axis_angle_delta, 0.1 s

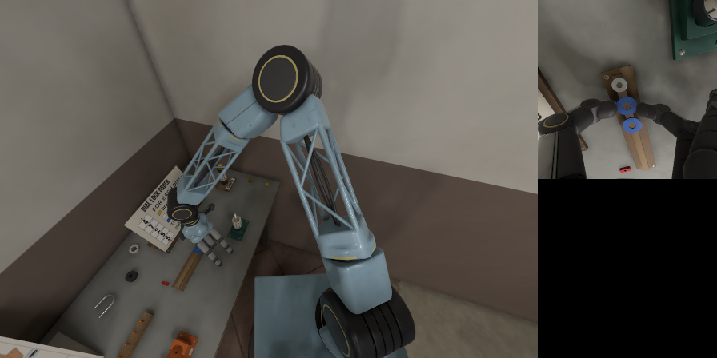R 373 456 17, 0 0 -100, -63 -78 0, 27, tips 0 -27 158, 30 125 157, 0 23 160, -30 123 159. Base. Camera 17 200 819, 64 -3 -76, -4 -100 0

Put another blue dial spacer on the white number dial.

gripper: 2.4; thumb: 0.0 0.0 -0.1; index: 0.0 0.0 0.0; middle: 0.0 -0.2 0.0; ring: 0.0 0.1 -0.1
base: 0.0 0.0 0.0
